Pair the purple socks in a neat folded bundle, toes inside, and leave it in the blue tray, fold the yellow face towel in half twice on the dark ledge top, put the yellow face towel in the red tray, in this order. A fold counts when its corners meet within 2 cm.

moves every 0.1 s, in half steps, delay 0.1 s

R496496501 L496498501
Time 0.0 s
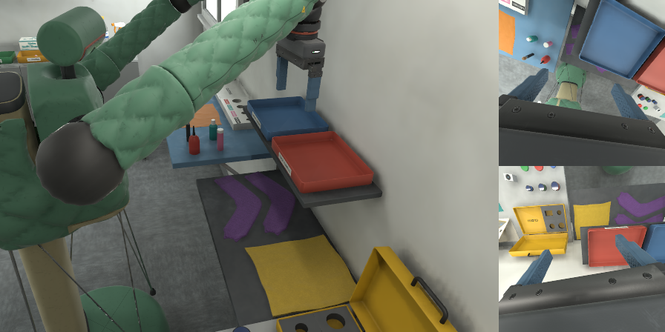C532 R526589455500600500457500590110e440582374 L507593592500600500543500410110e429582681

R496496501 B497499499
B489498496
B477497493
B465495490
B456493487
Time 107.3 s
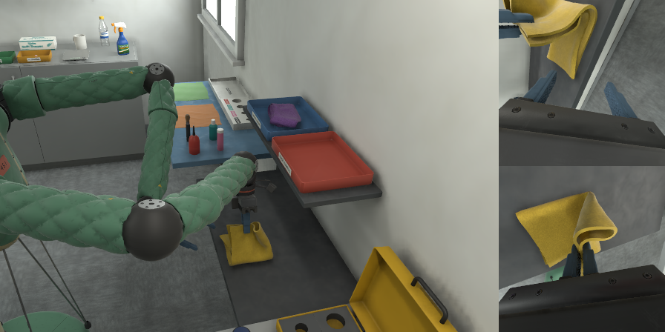C532 R504723501507596473526472408006e454636403 L471733505571566523440575471084e418635600

L490502493
hold
R499496501 L497498503500500500500
hold
hold
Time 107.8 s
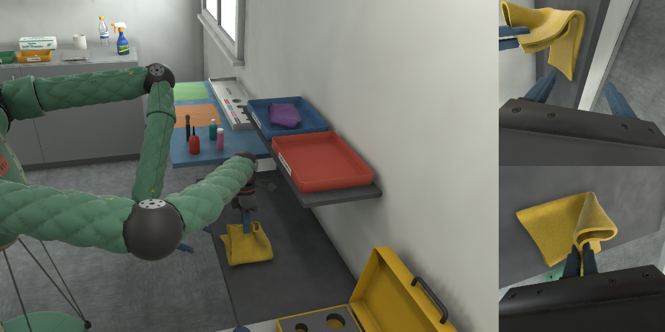C532 R504723502507596473527472408006e454636403 L468734502576562522441579483084e419634597

hold
hold
R497498500
hold
hold
hold
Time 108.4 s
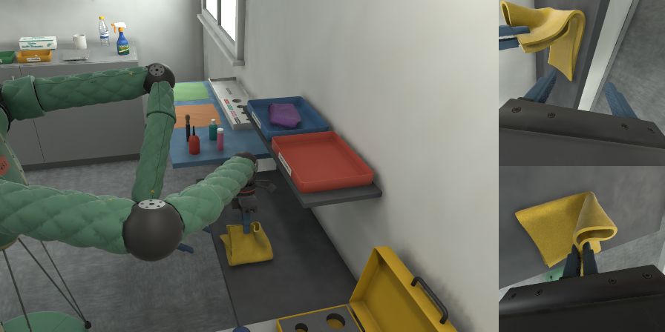C532 R504723501507596473527472408006e454636403 L468734502576562522441579483084e420634597

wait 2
R492504514491500497500e510506538
R486514528484500496500e515502562
R481524543477502492500 Le501502496
R478530546473502490500
R479530544474502492500
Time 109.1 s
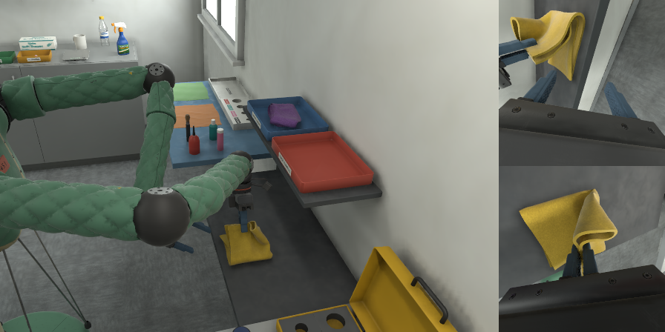C532 R501727508510592461524460412006e456635413 L468734502576562522441579483084e419634597

R482530536476502493500
R488532530479502493500
R489534528479500493500
R490530524482500493500
R492524517486500495500
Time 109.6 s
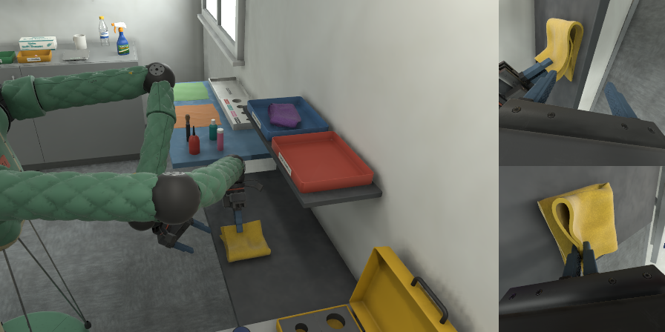C532 R498736515514582445521443421006e459639434 L468734502576562522441579483084e420633596

R496510510
R496502504496500499500
hold
R497496500500500500500
hold
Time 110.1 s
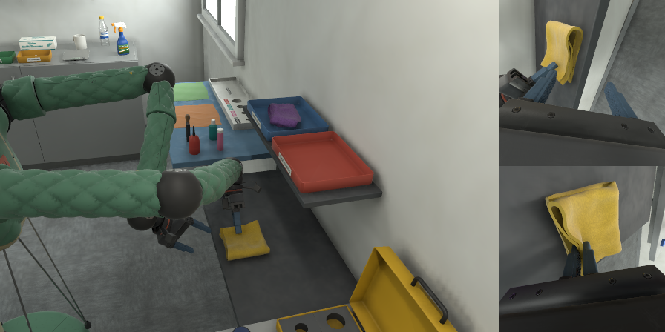C532 R498739518516578439519437425006e459642441 L468734502576562522441579483084e420633596

R497496500500500500514
R499494496
R501488490500500500513e500498506
Re500500506
R497490500 L497496500
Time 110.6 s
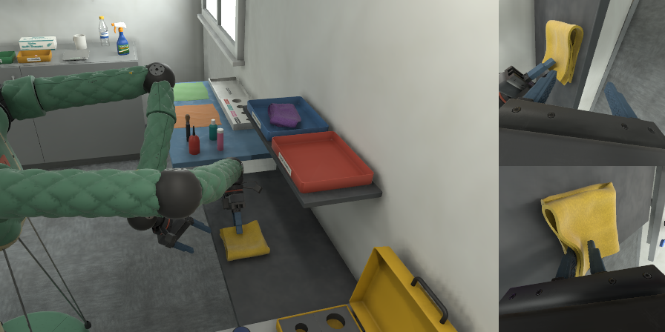C532 R498738516516578439519437425021e459640440 L468734502576562522441579483084e420633596

R490476521
R489452537501502501500
R495430523510504501500
R503422489521508504500
R511438446530510504500e495484400
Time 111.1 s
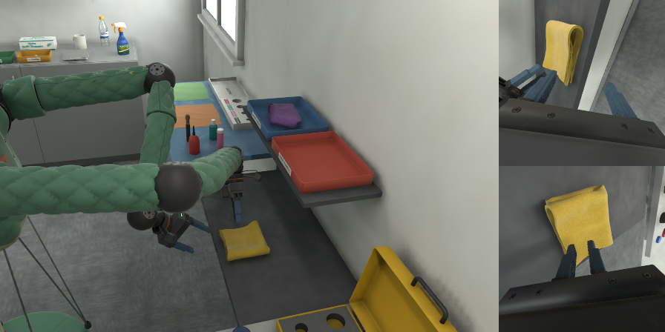C532 R497728520514581443518441421021e459636440 L468734502576562522441579483084e420633596

R513462418535512504500e489492374
R514480402535512504500
R516484401533512504500
R514486397534512505500
R513486398534512505534e457524363
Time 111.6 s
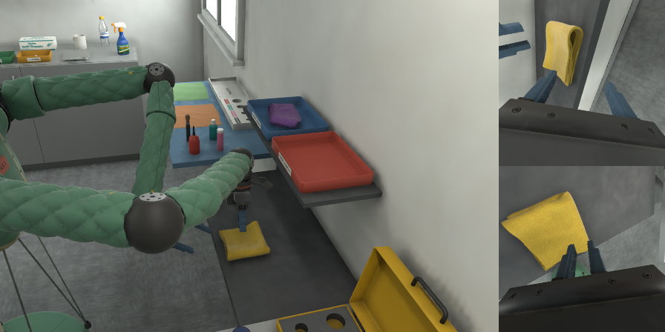C532 R501720498506595469511468406021e454633405 L468734502576562522441579483084e420633596

R510486398533512504500e450522370
R510486395533512504540e445526376
R509486399533510504540e442528388
R507488404533510504540e439532396
R505490424527510504528e451524424
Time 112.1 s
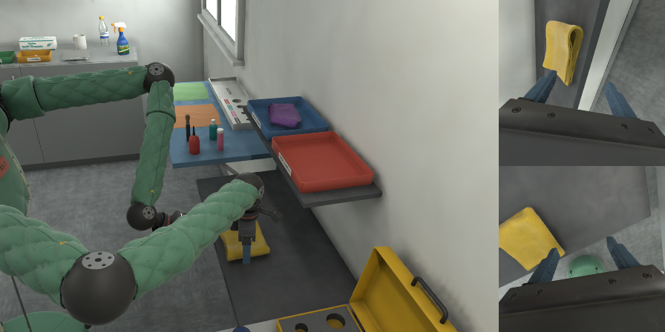C532 R504717471501600499502499400093e439638369 L468734502576562522441579483084e420633596

R502492443520508503500
R500492475
R499494493
hold
hold
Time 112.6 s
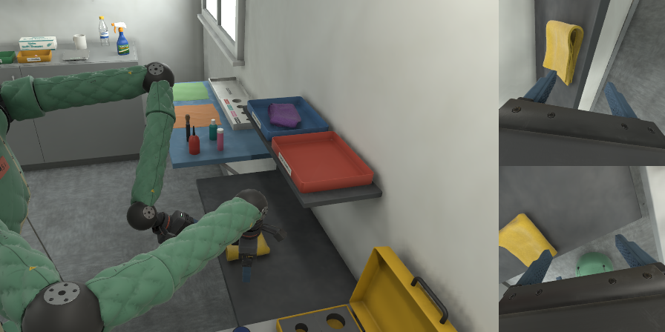C532 R505716461500599511497511401110e429641355 L468734502576562522441579483084e419633597

L511510503503500491500
L527524507504500484500
L544540512507502476500
L558544518508502472500e514544463
L568540522505500480500e511538469
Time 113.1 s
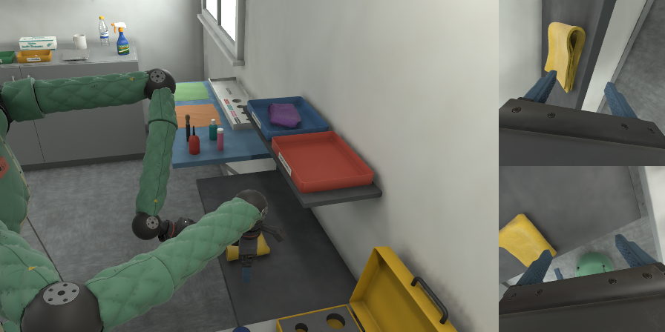C532 R505716460500599510497510401110e429641355 L475741504583551523451586486084e421638594

L570528520503500491500
L551524516
L526524511500500500495
L499520501
L480514495500500500488
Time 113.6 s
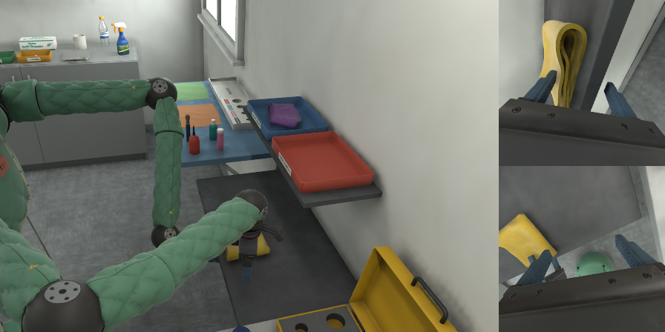C532 R505716461500599510497510401110e429640355 L488749507586545525456589488079e422644591

L469502492e504512490
L466496492499500501474e503504494
Re510504513 L472484495497500511500e497490506
L479482496493500524472e495482517
L487482499489500534500e490478530
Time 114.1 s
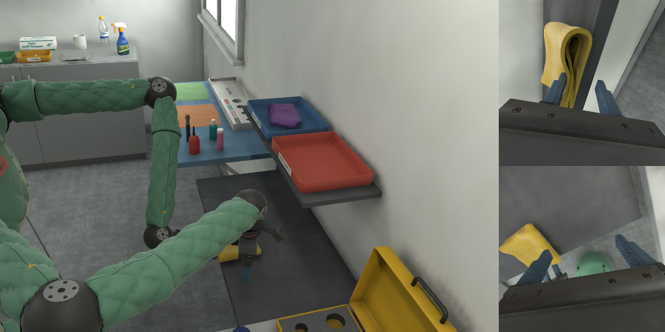C532 R505716461500599510497510401110e429640355 L482747506584548524454588487042e422644591

Re506514506 L486480497489500540478
L486486500488500541500
L487490499488500538490
L492494500492500526491
L494498500496500513493
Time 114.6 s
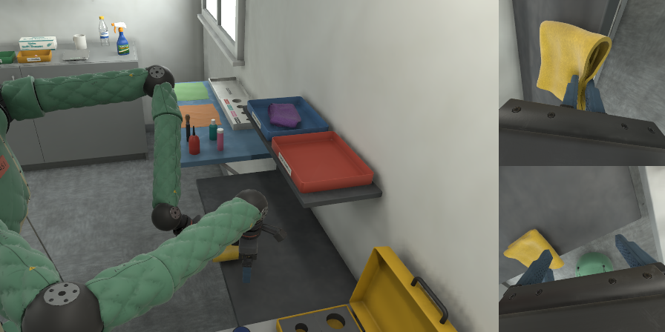C532 R505716461500599510497510401110e429641355 L480743505566573519430569480013e419637599

L497500500499500504494
L496496501500500503495
L496478501500500503495
L499456501499500501495
L503430503499500501500e493460507
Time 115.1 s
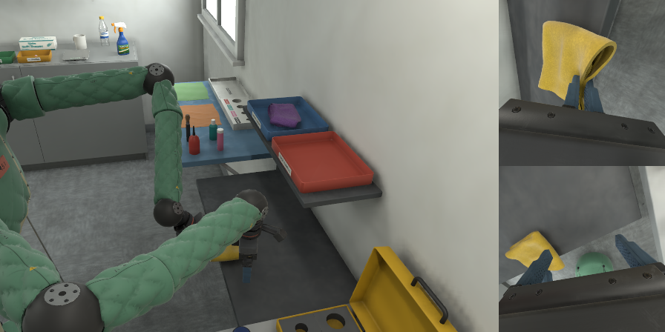C532 R505716461500599510497510401110e429641355 L480740505563575518428566480010e418635600

L504410504e490446507
L507398504e487442510
L511400506499500501500e486448511
L514404505
L514410505
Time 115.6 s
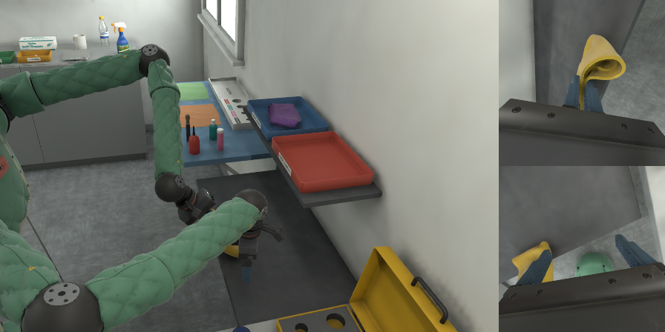C532 R505716461500599510497510401110e429641355 L483717506563576517427565479010e415620604

L510426504
L504448504500500500500
L500470503e500490494
L499488501
hold
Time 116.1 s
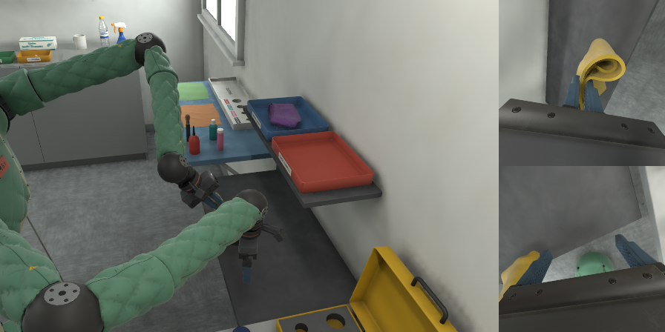C532 R505716461500599510497510401110e429641355 L485703506562576517427565479010e411611607

hold
hold
hold
hold
hold
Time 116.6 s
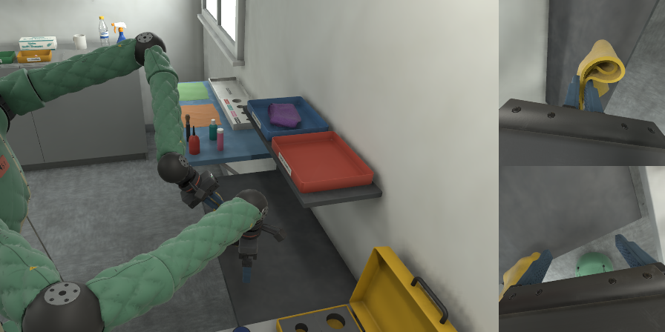C532 R505716461500599510497510401110e429641355 L485703506562576517427565479010e412611606

hold
hold
hold
hold
hold
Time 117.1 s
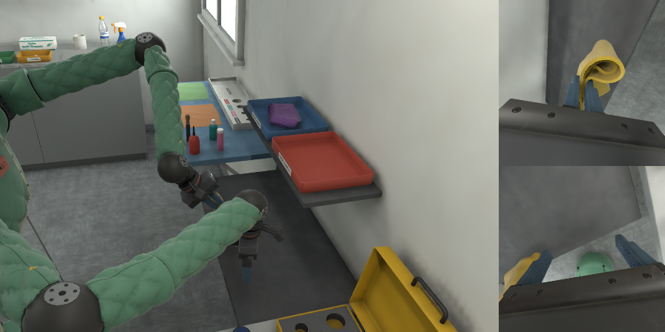C532 R505716461500599510497510401110e429641355 L485703506562576517427565479010e412611606

hold
hold
hold
hold
hold
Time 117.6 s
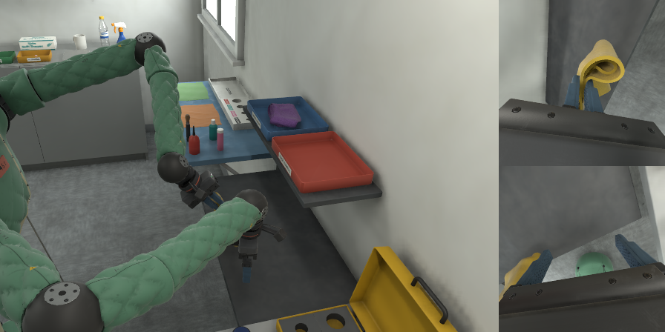C532 R505716461500599510497510401110e429641355 L485703506562576517427565479010e412611606

hold
hold
hold
L503468500
L507438499
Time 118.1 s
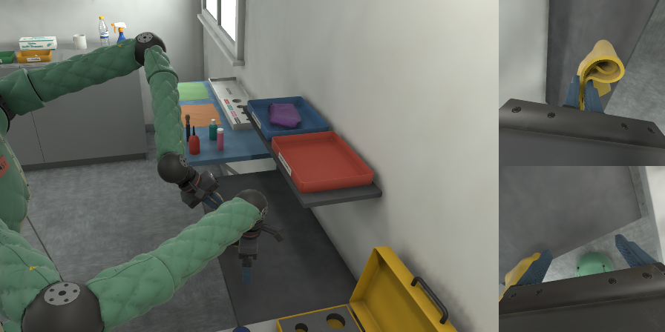C532 R505716461500599510497510401110e429641355 L485703506562576517426565479010e412611606

L510410498e490464493
L511396497e487456493
L516384496500500500500e486454492
L516388496e487460490
L516388496e489464489
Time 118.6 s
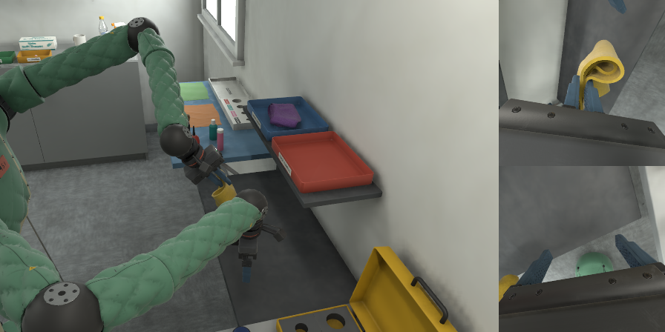C532 R505716461500599510497510401110e429641355 L489678505562576517426564479010e407599607

L514386497e489464489
L514384497500498500500e489464486
L514388497e491468483
L516384496500500500500e491468480
L518388496e494472477
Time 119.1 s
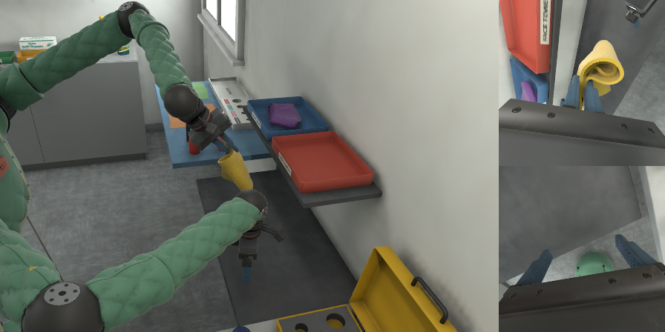C532 R505716461500599510497510401110e429641355 L493652504562577518426564479010e402586605

L531392497e500480472
L544400498e508488463
L564414501500500500500e518498453
L581432500e529510444
L595456500e539526437
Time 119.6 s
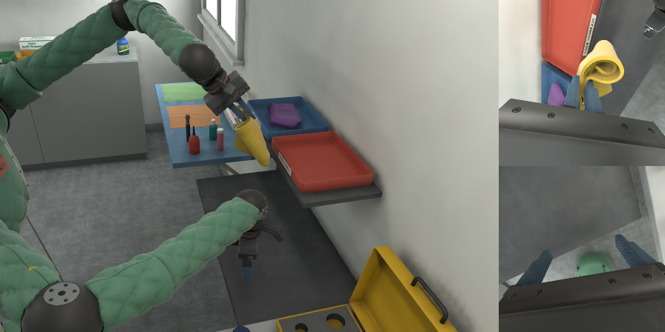C532 R505716461500599510497510401110e429641355 L506624503561577518425563479010e400578599

L603476503499500499500e544538432
L608494504e549548424
L608504504e550552417
L608510504
L608508504
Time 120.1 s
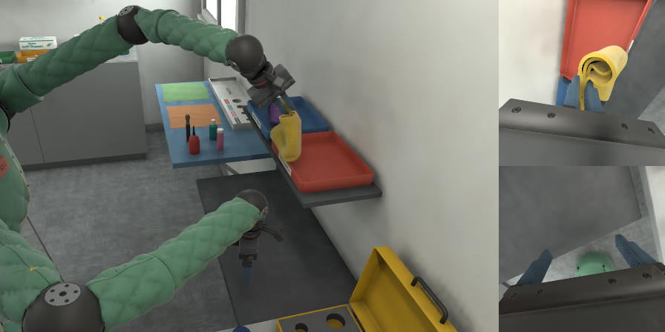C532 R505716461500599510497510401110e429641355 L535621503560578517425562479010e408585584

L605510504
L602510504
L583510503501498499500
L561506504
L527500504
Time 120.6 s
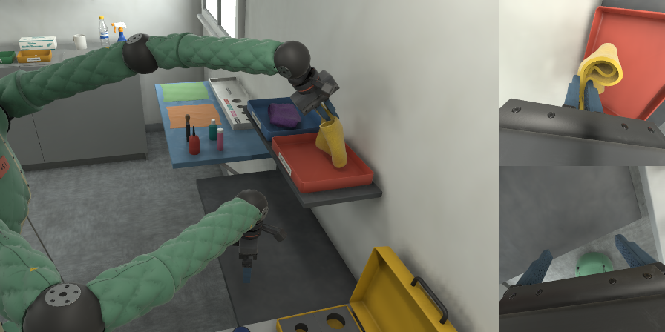C532 R505716461500599510497510401110e429641355 L559624503559579517425562478010e417599559

L503498506
L493496507
hold
hold
hold
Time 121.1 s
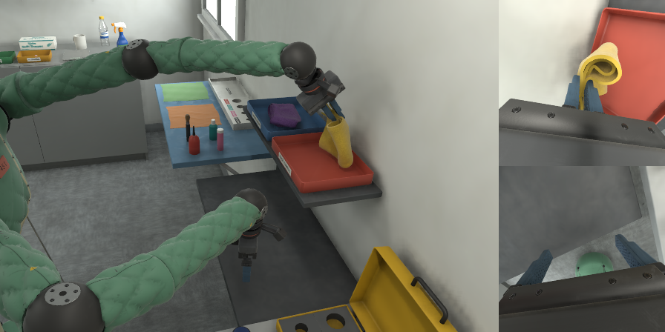C532 R505716461500599510497510401110e429641355 L563624504560578518425563478010e418602554

hold
hold
hold
hold
L494516503e507530465
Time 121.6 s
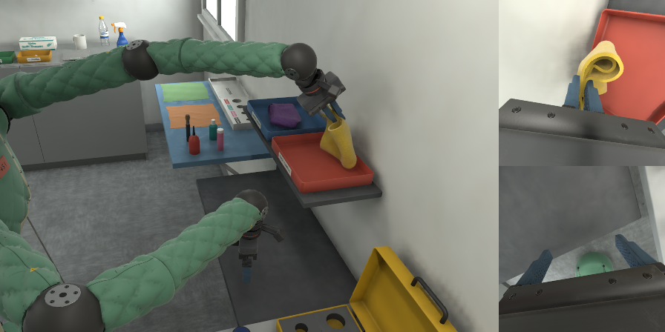C532 R505716461500599510497510401110e429641355 L564624503560578518425563479010e418602553

L493538504499502499500e513530484
L484552504
L472554503
L460554500
L456548499
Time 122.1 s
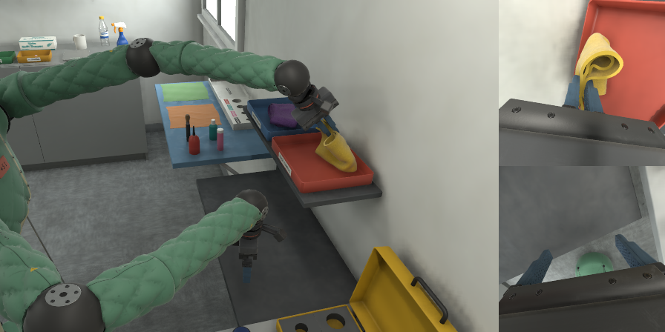C532 R505716461500599510497510401110e429641355 L560636504561577517426563479010e419603562

L459542499
L462540499e506520511
L466538500e504518507
L466536500
L470532502
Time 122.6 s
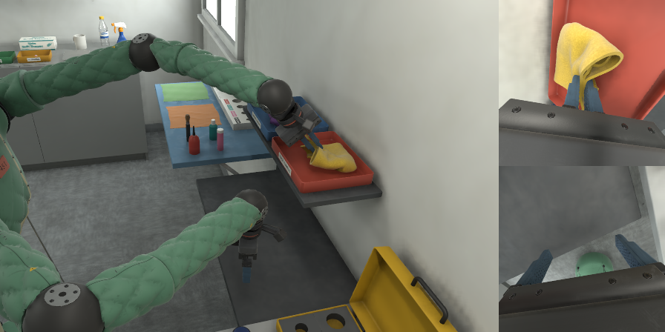C532 R505716461500599510497510401110e429641355 L551648503561577517426563479010e418603574

L475526503
L484514504
L492504503
hold
hold
hold
